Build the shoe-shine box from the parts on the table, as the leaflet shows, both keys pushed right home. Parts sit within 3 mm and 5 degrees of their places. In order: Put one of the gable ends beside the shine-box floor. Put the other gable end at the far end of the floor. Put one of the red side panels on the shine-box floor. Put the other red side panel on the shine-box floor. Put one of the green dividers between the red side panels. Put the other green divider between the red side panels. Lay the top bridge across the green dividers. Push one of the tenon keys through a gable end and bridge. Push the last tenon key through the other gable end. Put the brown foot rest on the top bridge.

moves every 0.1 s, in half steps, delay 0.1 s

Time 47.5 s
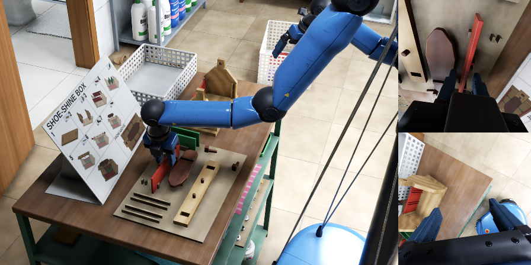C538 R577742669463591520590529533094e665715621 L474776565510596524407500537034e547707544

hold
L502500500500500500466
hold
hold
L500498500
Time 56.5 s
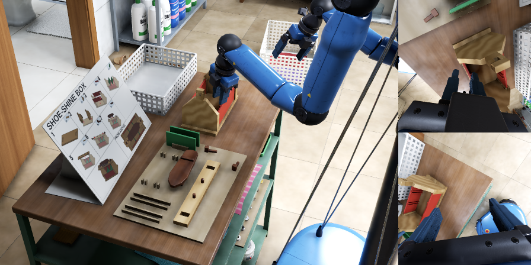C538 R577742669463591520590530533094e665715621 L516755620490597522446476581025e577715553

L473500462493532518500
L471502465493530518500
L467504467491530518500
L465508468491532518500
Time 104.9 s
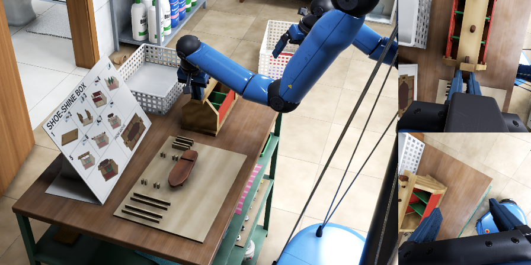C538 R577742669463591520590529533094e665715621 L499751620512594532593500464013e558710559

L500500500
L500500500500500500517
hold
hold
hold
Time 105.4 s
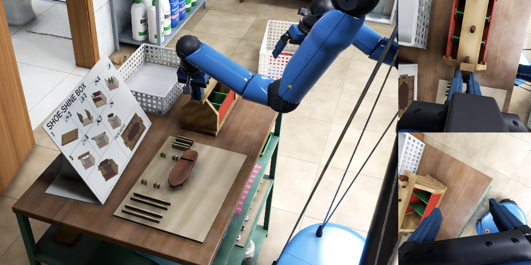C538 R577742669463591520590529533094e665715621 L499751620512594532593500464013e558710559

hold
hold
hold
hold
L500472500
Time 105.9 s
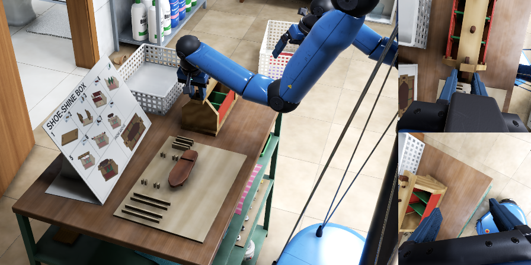C538 R577742669463591520590529533094e665715621 L499751620512594532593500464030e558710559

L499450496498500500540
L495458472491500504540
L490484445483498507540
L485518421476498511540
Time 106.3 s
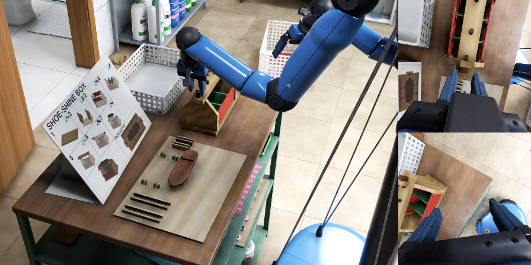C538 R577742669463591520590529533094e665715621 L498744617511595529593500464034e557709560

L481544410470500512528
L480556406466500513500
L480560406466498513500
L482560406466498513500
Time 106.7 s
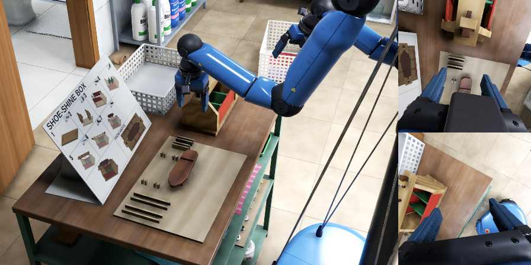C538 R577742669463591520590529533094e665715621 L494751599502600508593501465070e561711556

L482558406466500513500
L483558408468500512500
L483556410468498512500
L485548421471498509500
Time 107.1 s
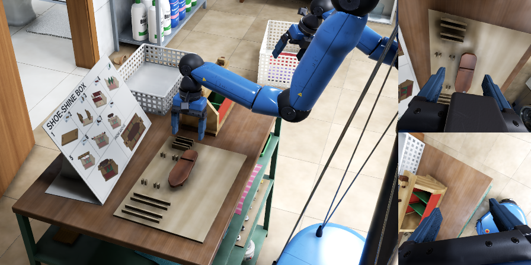C538 R577742669463591520590530533094e665715621 L490764578494599484594500465076e565713552

L487536441479500508500
L492520467487500507500
hold
L502500500
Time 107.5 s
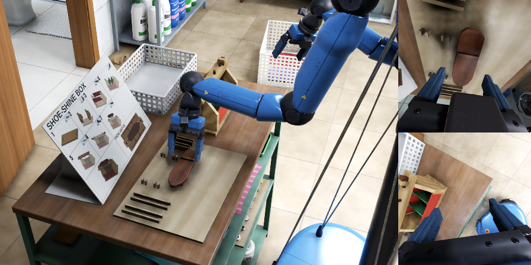C538 R577742669463591520590529533094e665715621 L488772565489594468594500466076e567714551

hold
hold
hold
L500516500
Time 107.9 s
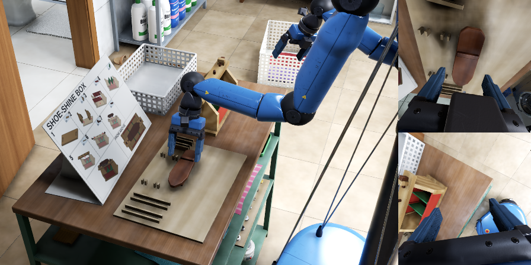C538 R577742669463591520590529533094e665715621 L488772565488594468594500466076e567714551

L498532500
L498538500
L500536500
L500534500
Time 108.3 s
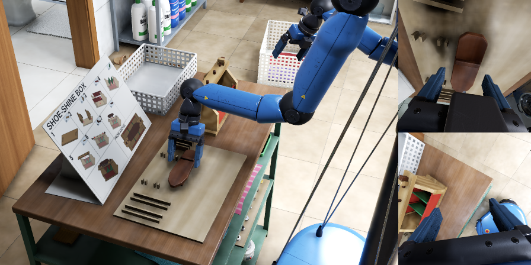C538 R577742669463591520590529533094e665715621 L488779565488594467594500466076e567714551

L500530500
L500518500
hold
hold
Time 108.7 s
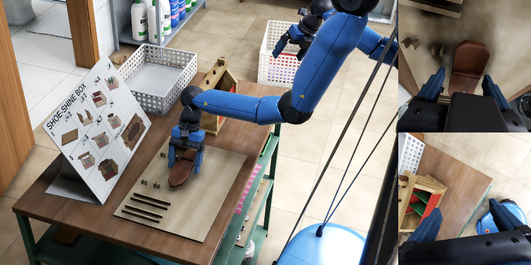C538 R577742669463591520590529533094e665715621 L488784565488594468594500466076e566714551

L500500500500500500460
L500500500500500500460
L500498500500500500460
L500498500500500500460
L502500500500500500460
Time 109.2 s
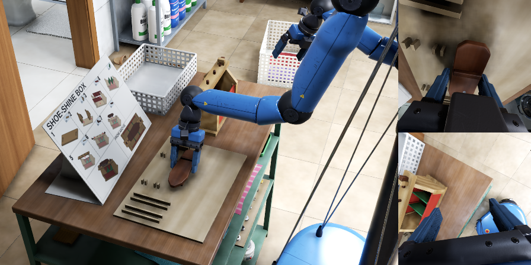C538 R577742669463591520590529533094e665715621 L488784565488594468594500466054e566714551

L500500500500500500490
L500500500500500500490
L500500500500500500490
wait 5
L501474508505492503500
L505450517507484505500
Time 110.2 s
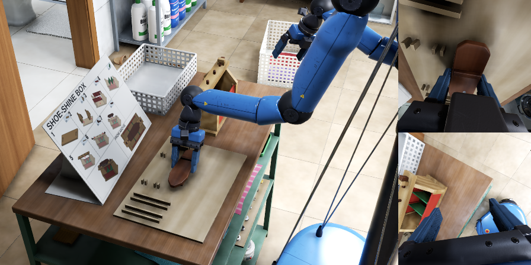C538 R577742669463591520590529533094e665715621 L488784565488594468594500466053e566714551

L507446525510476508500
L508452529512470510500
L508458533514468510500
L509462535516466507500
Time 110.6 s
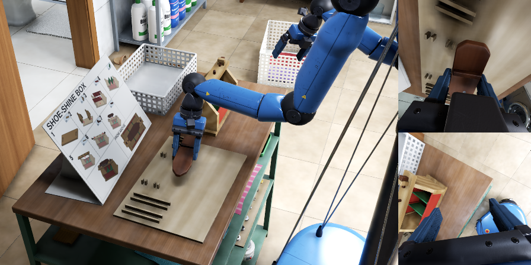C538 R577742669463591520590529533094e665715621 L489773570487595473598508483053e568714551

L508466533514466508500
L506468531514468508500
L508468533514468508500
L508468533516466507500
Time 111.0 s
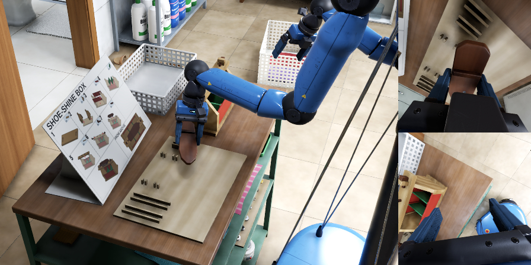C538 R577742669463591520590529533094e665715621 L490766578487597480598515510053e568714552

L508468533515466505500
L508468533515468505500
L508468533513466506500
L508468533515466503500
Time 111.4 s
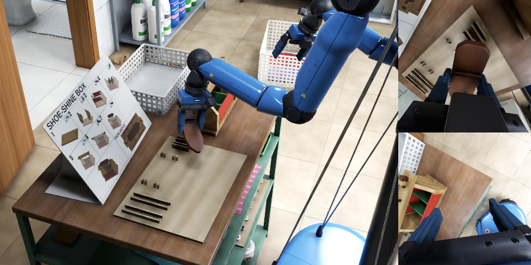C538 R577742669463591520590529533094e665715621 L492758585487598488592517536053e568714552

L508468531515466503500
L508470533515468503500
L508470533514468501500
L508470533514466499500
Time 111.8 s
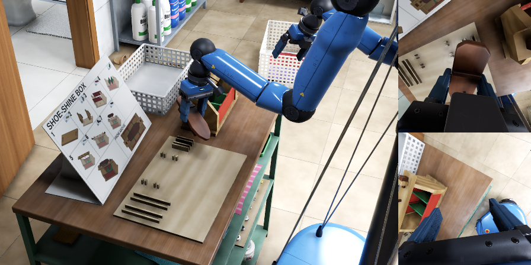C538 R577742669463591520590529533094e665715621 L494752592486599495579514560053e568714554

L508474533514466499500
L508476533514466499500
L508478533512466498500
L508480533511466496500
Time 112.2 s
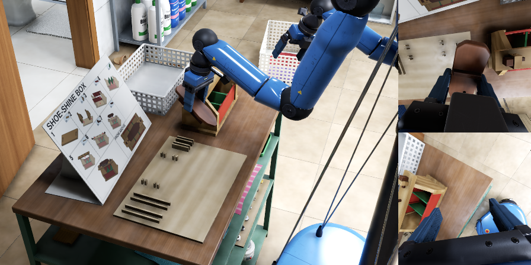C538 R577742669463591520590529533094e665715621 L496746600486599502560507580053e567713556

L508482533513466495500
L510482533513466495500
L510484533511466494500
L510486531511466492500
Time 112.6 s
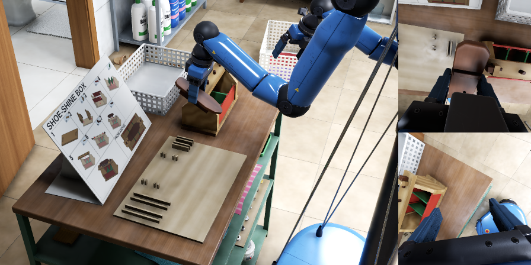C538 R577742669463591520590529533094e665715621 L498742607488599508537497593053e565712558

L510488533511466492500
L508488533511466492500
L508490533511466492500
L510490531508466490500
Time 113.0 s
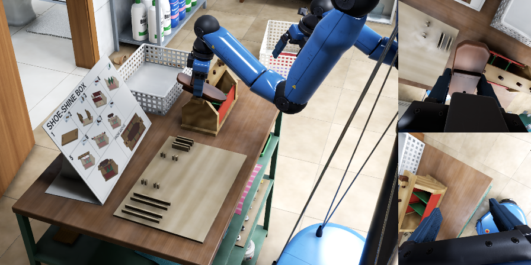C538 R577742669463591520590529533094e665715621 L500740614491599513511488599053e563711561

L510492533508466490500
L510492533508466490500
L510494531508466488500
L510496533508466486500
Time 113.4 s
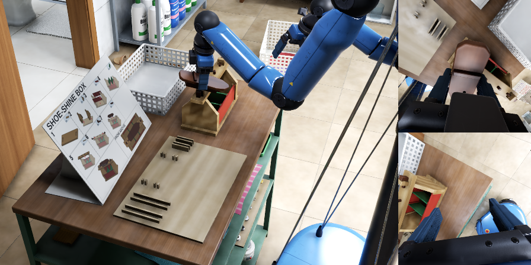C538 R577742669463591520590529533094e665715621 L502738621494598518484482597053e562710563

L510496533508466486500
L510498531506466487500
L510498531506466487500
L510498533506466487500
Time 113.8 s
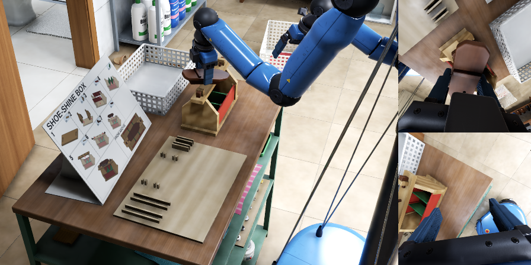C538 R577742669463591520590529533094e665715621 L504738629499598522457480588053e560709566

L510498533506468487500
L510500531505468485500
L510502531503466485500
L510500533503466485500
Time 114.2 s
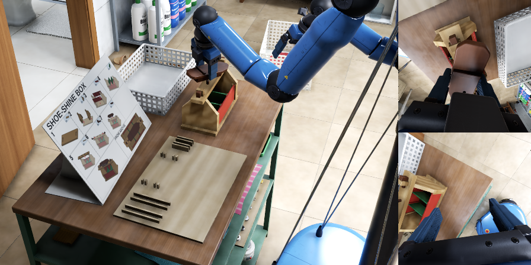C538 R577742669463591520590529533094e665715621 L506738636504597526434483574053e559707569

L510500533503468485500
L510504531503468483500
L510506531503468483500
L510508531501468484500
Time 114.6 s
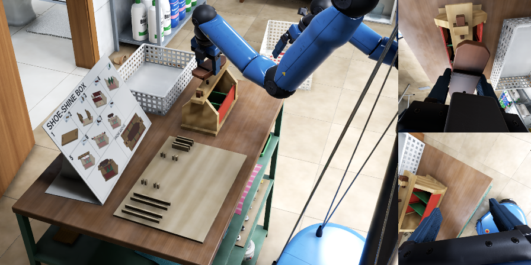C538 R577742669463591520590529533094e665715621 L508739643508595529416491554053e557706572

L509516525502474487500
L505522517500482492500
L503516507501490496500
hold
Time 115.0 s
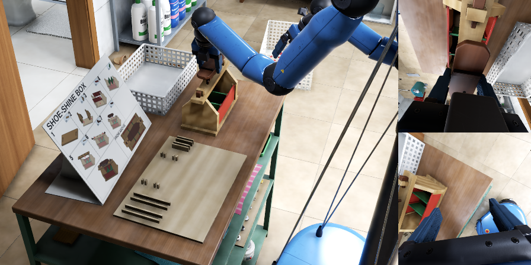C538 R577742669463591520590529533094e665715621 L509742648512594532407499536053e557705574

L500500498500500500500
hold
L500498500
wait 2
L502504500
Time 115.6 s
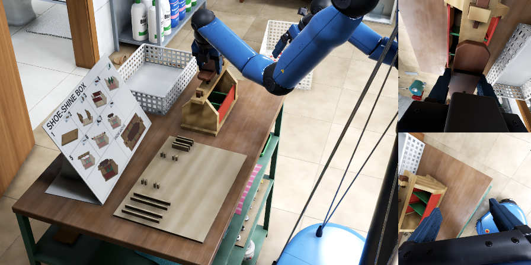C538 R577742669463591520590529533094e665715621 L509743649512594532406500535053e557705574

L502508500502498500500
L502512500
L502512500
L502508500
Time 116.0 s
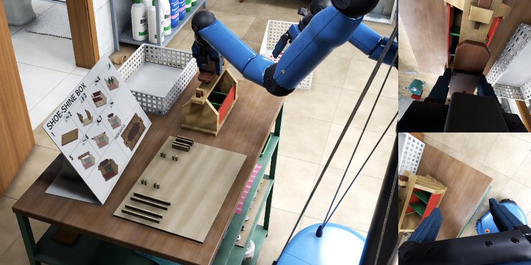C538 R577742669463591520590529533094e665715621 L510745649512594533406500534053e557705573

hold
L500500500
hold
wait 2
L500508498
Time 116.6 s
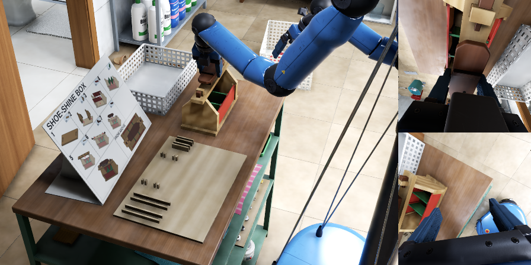C538 R577742669463591520590529533094e665715621 L510746649512594533406500534053e557705573

L500518498
L500514500
hold
hold
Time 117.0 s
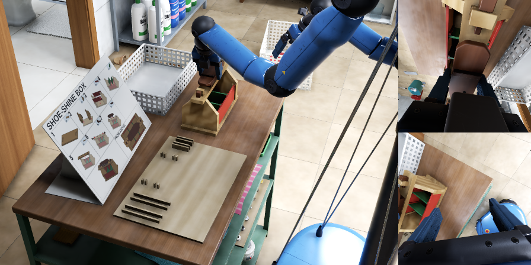C538 R577742669463591520590529533094e665715621 L510749649512594533406500534053e558706573

L500502500500500500515
hold
hold
hold
hold
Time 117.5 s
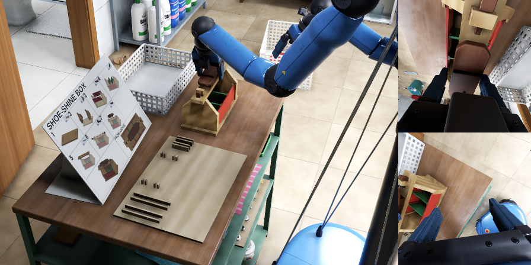C538 R577742669463591520590529533094e665715621 L510749649512594533406500534068e558706572

hold
L500484500
L500460500
L505442493500500500526
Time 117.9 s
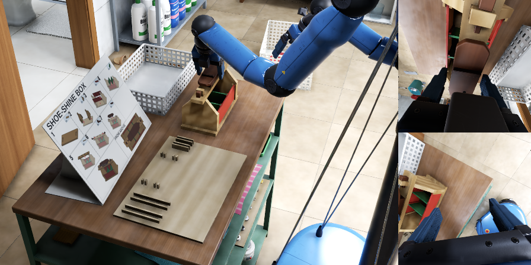C538 R577742669463591520590529533094e665715621 L510747649512594533406500534068e558706573

L515432481
L528438464
L539452448
L541468446
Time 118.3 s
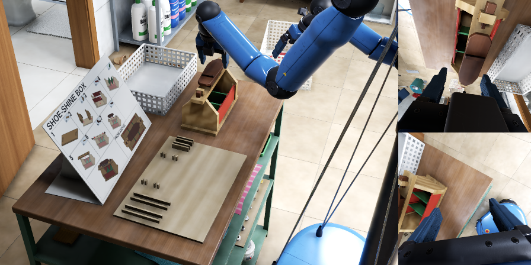C538 R577742669463591520590529533094e665715621 L514733643512594533406499534077e559706571

L534478453
L523488469
L510496488
hold
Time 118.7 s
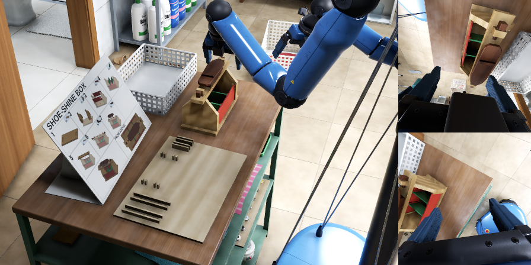C538 R577742669463591520590530533094e665715621 L520729635511594533406499534094e564710565

hold
hold
hold
hold
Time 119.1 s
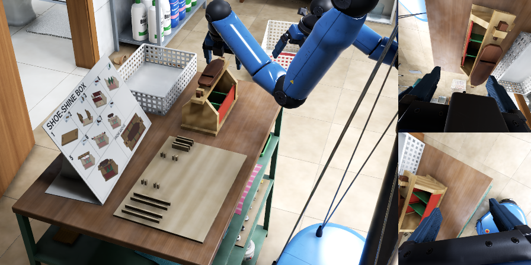C538 R577742669463591520590529533094e665715621 L520729635512594533406500534094e564710565

hold
hold
hold
hold
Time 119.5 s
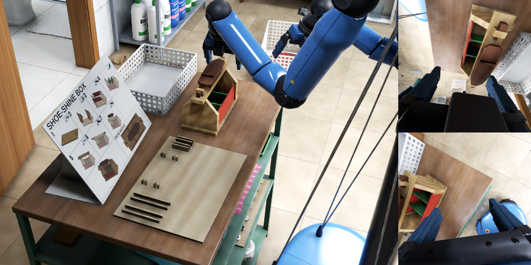C538 R577742669463591520590529533094e665715621 L520729635512594533406500534094e564710565

hold
hold
hold
hold
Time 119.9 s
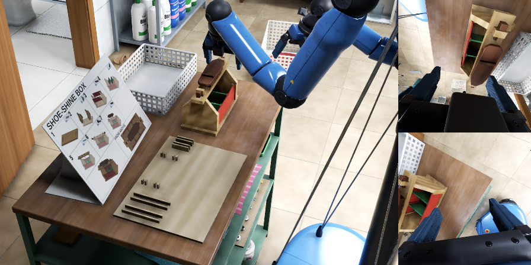C538 R577742669463591520590529533094e665715621 L520729635512594533406500534094e564710565

done
